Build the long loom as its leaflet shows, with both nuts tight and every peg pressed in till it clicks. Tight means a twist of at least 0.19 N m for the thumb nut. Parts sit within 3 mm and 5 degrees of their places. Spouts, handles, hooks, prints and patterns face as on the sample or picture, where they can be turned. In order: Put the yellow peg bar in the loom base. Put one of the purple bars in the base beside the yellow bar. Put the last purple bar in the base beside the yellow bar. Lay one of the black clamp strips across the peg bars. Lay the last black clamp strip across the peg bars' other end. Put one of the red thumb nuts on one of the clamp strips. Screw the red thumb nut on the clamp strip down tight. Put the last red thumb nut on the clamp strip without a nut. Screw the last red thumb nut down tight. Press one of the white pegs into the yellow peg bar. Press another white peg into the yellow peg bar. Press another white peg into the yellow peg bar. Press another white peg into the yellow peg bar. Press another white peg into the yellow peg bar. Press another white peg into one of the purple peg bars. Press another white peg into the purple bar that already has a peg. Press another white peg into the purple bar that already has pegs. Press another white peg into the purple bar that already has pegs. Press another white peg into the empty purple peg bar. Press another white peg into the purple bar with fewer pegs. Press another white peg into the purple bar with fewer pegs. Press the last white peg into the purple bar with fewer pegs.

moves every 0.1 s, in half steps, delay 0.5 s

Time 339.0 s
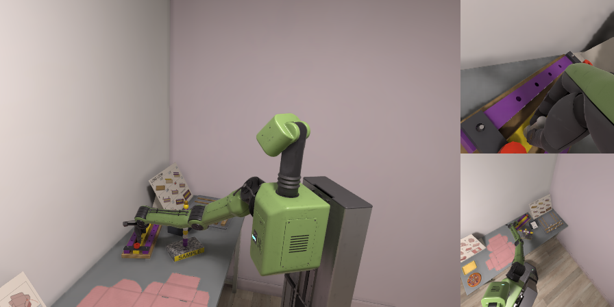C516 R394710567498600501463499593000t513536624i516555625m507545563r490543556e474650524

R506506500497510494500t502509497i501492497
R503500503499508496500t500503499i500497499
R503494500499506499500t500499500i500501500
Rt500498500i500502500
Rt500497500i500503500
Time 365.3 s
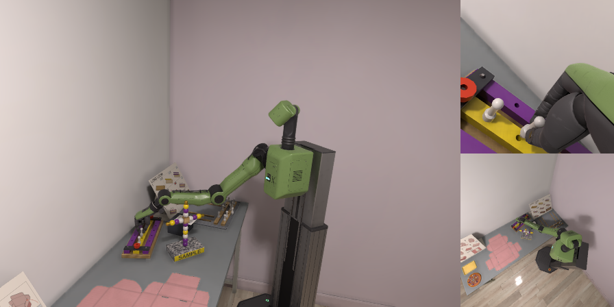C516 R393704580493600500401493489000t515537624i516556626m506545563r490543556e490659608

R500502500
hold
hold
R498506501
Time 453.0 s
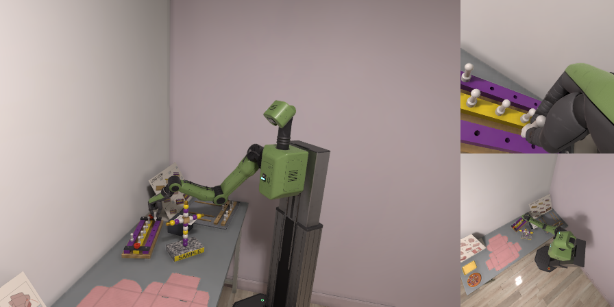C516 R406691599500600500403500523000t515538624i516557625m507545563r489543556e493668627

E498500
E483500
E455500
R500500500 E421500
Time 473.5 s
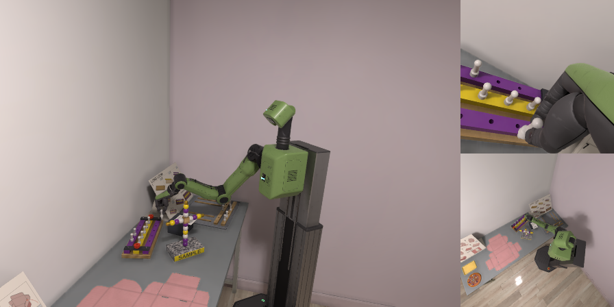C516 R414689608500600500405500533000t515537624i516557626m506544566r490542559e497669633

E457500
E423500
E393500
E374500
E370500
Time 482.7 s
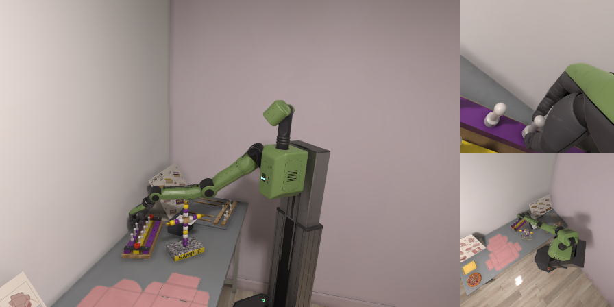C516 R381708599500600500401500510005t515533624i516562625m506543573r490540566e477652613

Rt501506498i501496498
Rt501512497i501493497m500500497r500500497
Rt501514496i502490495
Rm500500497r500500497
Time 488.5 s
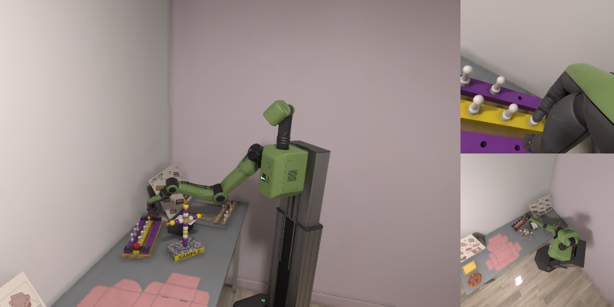C516 R404696612500600500406500534009t515529624i515564625m507543574r490540566e492666630

hold
B500500496
R500502500500500500500 B500500486
B499500473
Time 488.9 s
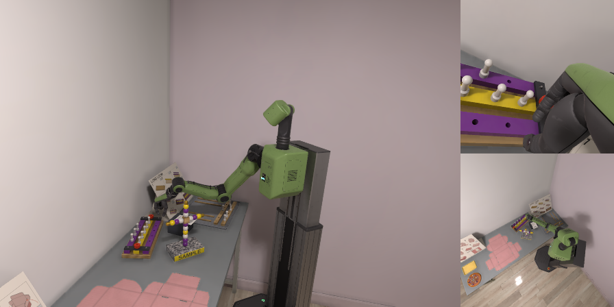C516 R411696615500600500408500540009t515529624i515564625m507543574r490540566e498669637

R501500502 B499500462
B499500452
R501500502 B499500443
B498500436
B498500431
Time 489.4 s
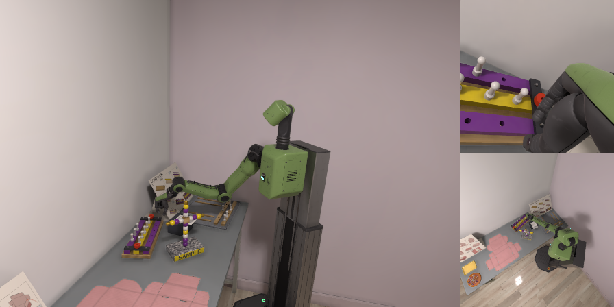C516 R411696620500600500409500542009t515529624i515564625m507543574r490540566e499669638

B498500426
R501498501 B498500424
B498500424
B499500425
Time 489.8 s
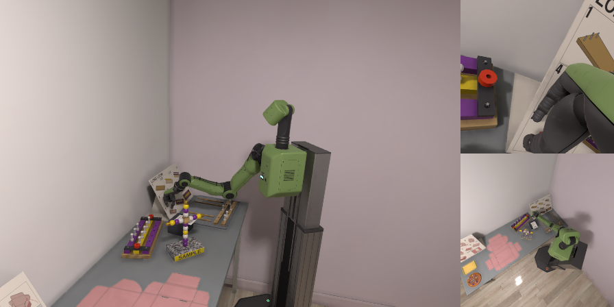C516 R419696646500600500417500556009t515529624i515564625m507543574r490540566e508669649

B499500428
B498500433
B498500440
B499500448
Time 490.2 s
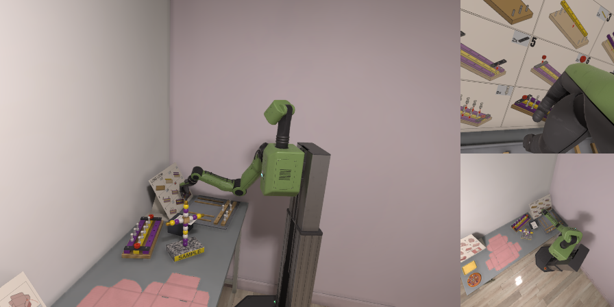C516 R438696680500600500432500573009t515529624i515564625m507543574r490540566e524669663

R499500497 B499500458
B499500469
B499500480
hold
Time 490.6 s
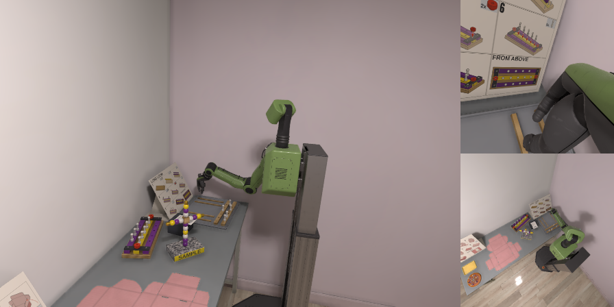C516 R462696708500600500449500586009t515529624i515564625m507543574r490540566e543669673

R498498499
hold
hold
hold
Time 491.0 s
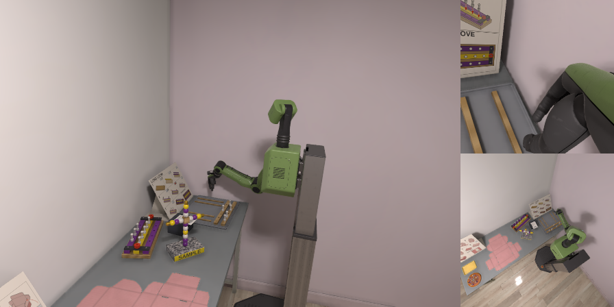C516 R478697721500600500459500591009t515529624i515564625m507543574r490540566e556669677

hold
E506500
E528500
E560500
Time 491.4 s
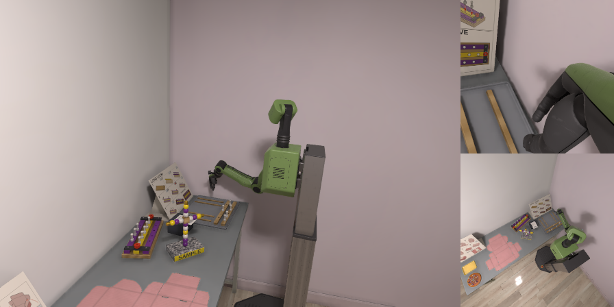C516 R479696722500600500460500592009t515529624i515564625m507543574r490540566e557669678

E593500
E618500
E628500
E622500
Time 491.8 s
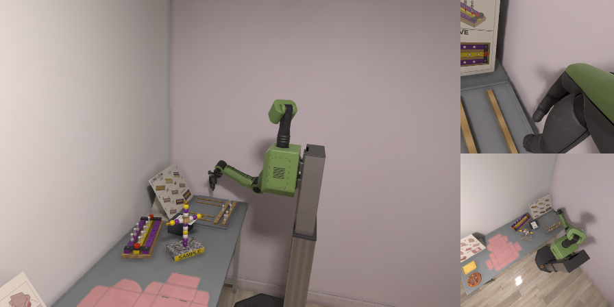C516 R479696722500600500460500592009t515529624i515564625m507543574r490540566e557669678

E600500
E566500
hold
hold
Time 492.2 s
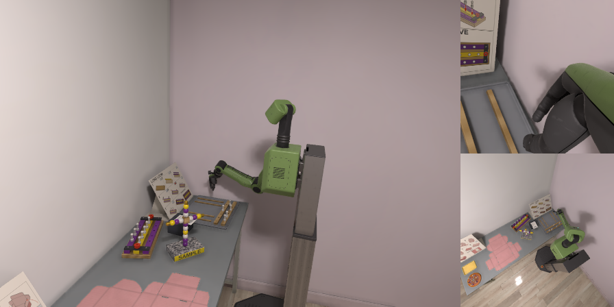C516 R479696722500600500460500592009t515529624i515564625m507543574r490540566e557669678

hold
hold
hold
hold
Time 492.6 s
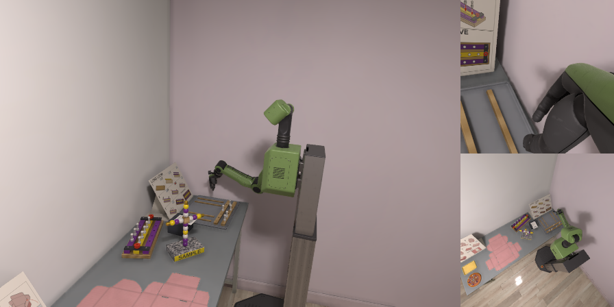C516 R479696722500600500460500592009t515529624i515564625m507543574r490540566e557669678

R513502494500502500500
R531506485500506500500
R554510474500508500500
R573514467501512502500
R587518459500514500500
R592518455500514500500
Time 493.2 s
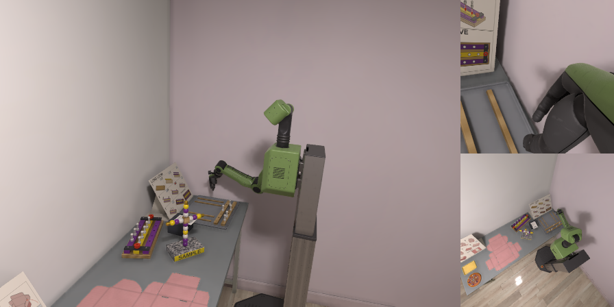C516 R479696722500600500460500592009t515529624i515564625m507543574r490540566e557669678

R583518459500512500500
R566516467499508498500
R544518476
R527518487
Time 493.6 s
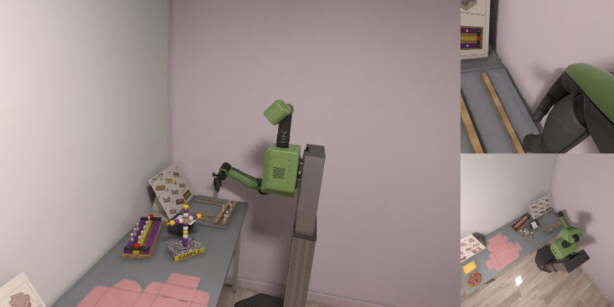C516 R490699717499600500466499594009t515529624i515564625m507543574r490540566e569671677

R513510494
hold
hold
R501510493500496500500
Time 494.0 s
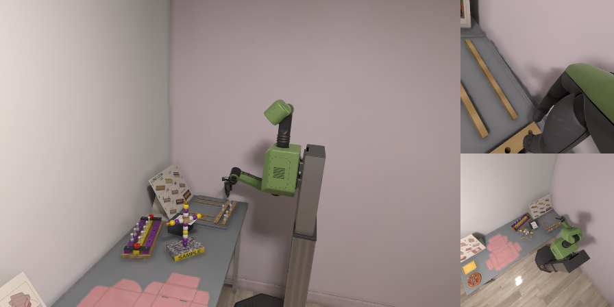C516 R508702708499600501474499597009t515529624i515564625m507543574r490540566e587671677

R504520489500490500500
R505530491500486500500
R502538495500484500500t500504500i500497500
R501536497500486500500t500505500i500496500
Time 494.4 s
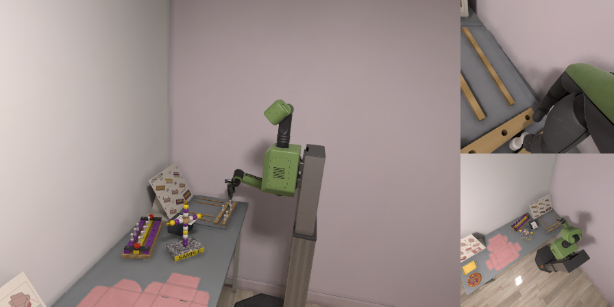C516 R511704706500600500474500597009t515529624i515564625m507543574r490540566e591671676

R500526500500490500500t500505500i500496500
R500514500t500505500i501495500
R499504498500498500500t500504500i501495500
Rt500504500i501495500
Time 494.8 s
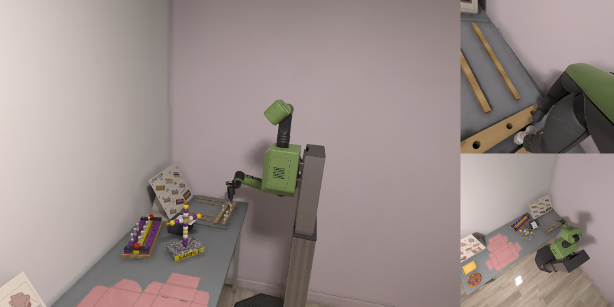C516 R512708705500600500468500595009t515529624i515564625m507543574r490540566e594671675

Rt500501500i500499500
Rt500505498i500495498m500500499r500500499
Rt501509497i501491497m500500497r500500497
Rt501511496i502489496
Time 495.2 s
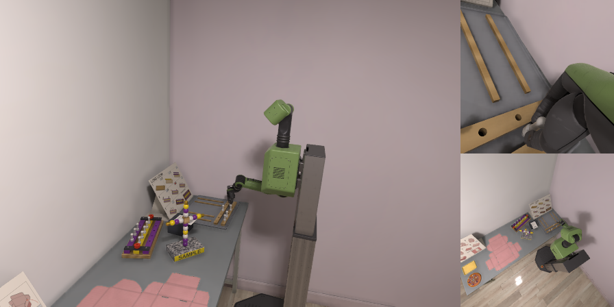C516 R512714705500600500461500592002t515535624i516560625m507543574r490540566e596672673

Rm500500497r500500497
R502498499t501511496i502489496m500500497r500500497
R500488500500504500500m500500497r500500497
R498476501500508500500m500500497r500500497
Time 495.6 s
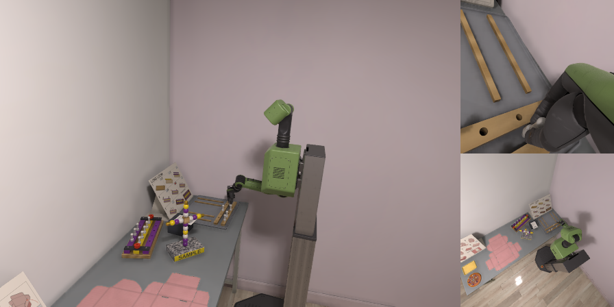C516 R512714705500600500460500592000t515536625i516558626m507543574r490540566e596672673

R487466506500510500500m500500497r500500497
R475462512502508499500
R450458525m500500497r500501497
R428456535
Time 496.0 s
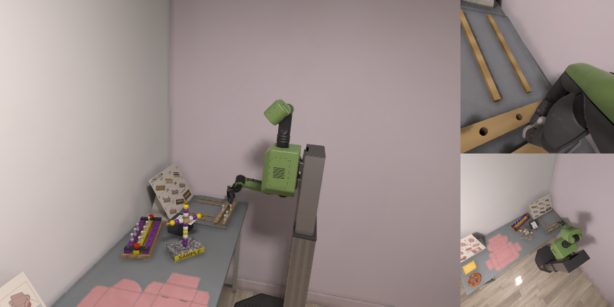C516 R512714704500600500460500592000t515537624i516557625m507544570r490540562e596672673

R414454542501498502500t502511497m500500497
R409452547501496502500m500501498r500501499
R415454544500496500500
R427460538500494500500
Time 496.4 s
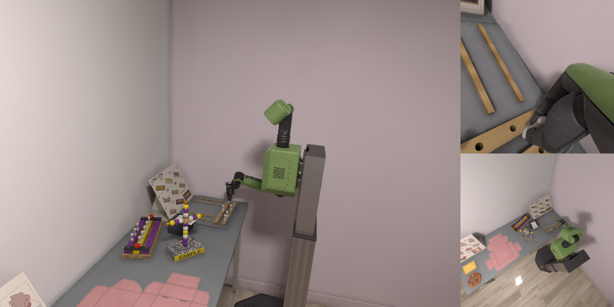C516 R510708706500600500466500594000t515537624i516557625m507544567r490540559e592672675

R447470528500496500500m500501499r500502499
R465480519500498500500
R483490511
hold
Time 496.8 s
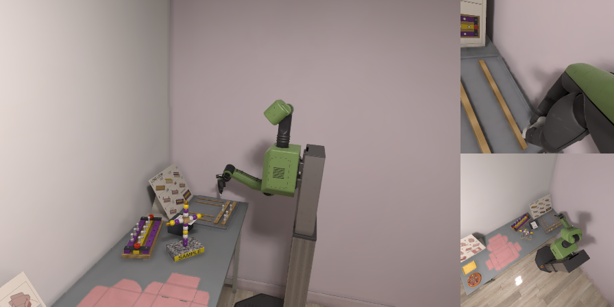C516 R492698715500600501465499594000t515537624i516557625m507544564r490541557e571672677

hold
hold
hold
R500500500500500500500 B500500503
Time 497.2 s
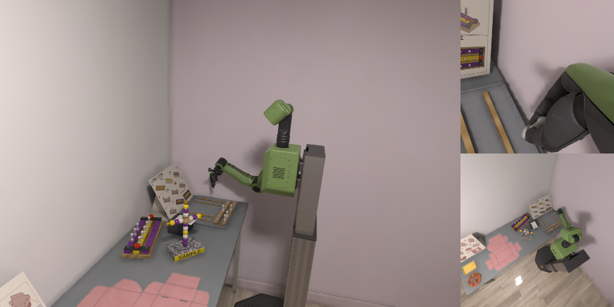C516 R479691721500600500462501593000t515537624i516557625m507545563r490543555e556668679

B500500510
B501500522
R498500496 B501500535
B501500545
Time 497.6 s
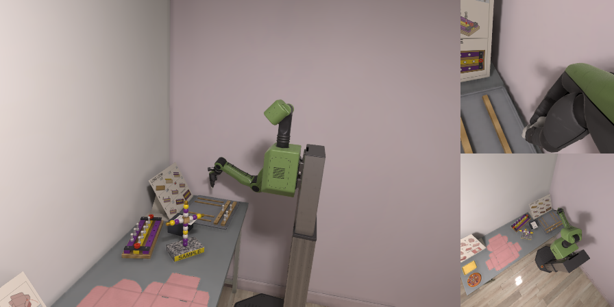C516 R479691722500600500462500593000t515537624i516557625m507546563r490544555e555667679

B501500554
R499498498 B501500562
B501500568
B502500572
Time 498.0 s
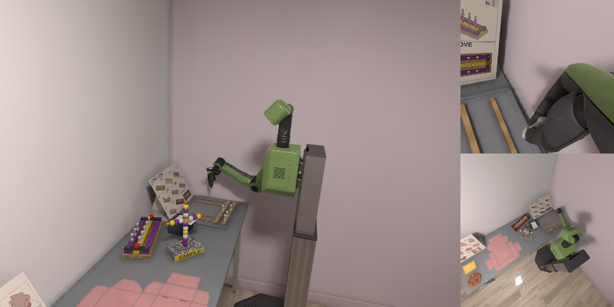C516 R474691719500600500459500591000t515537624i516557625m507546563r490544555e552667678

B502500575
B502500577
B502500577
B502500574
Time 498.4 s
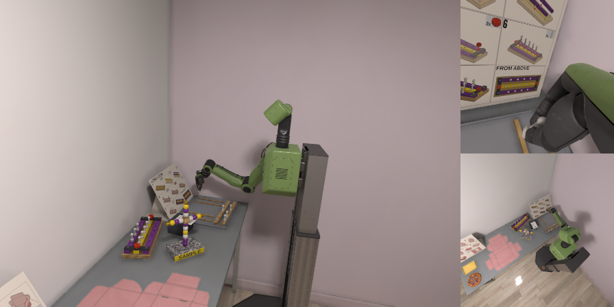C516 R454691700500600499445500584000t515537624i516557625m507546563r490544555e537667672

B502500569
B501500563
B501500556
B501500546
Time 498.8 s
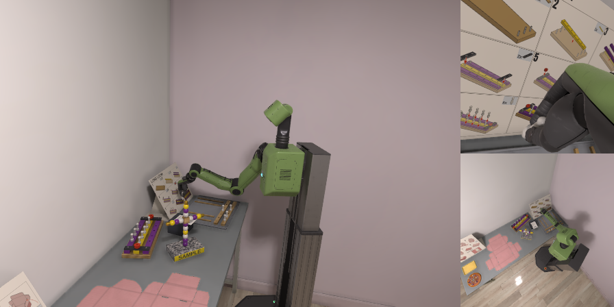C516 R430691668500600499428501569000t515537624i516557625m507546563r490544555e518667660

R500500500 B501500536
B501500526
R501500502 B501500514
hold
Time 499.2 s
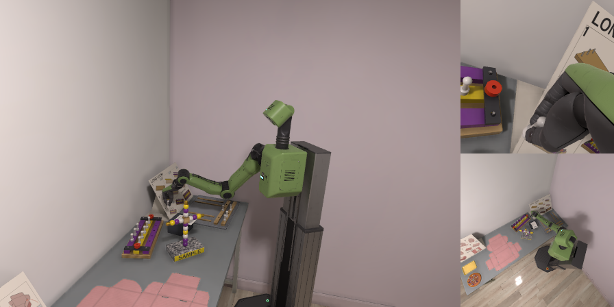C516 R415691634500600500415501552000t515537624i516557625m507546563r490544555e503667645

hold
B500500500 E499500
R500500500 E485500
E457500
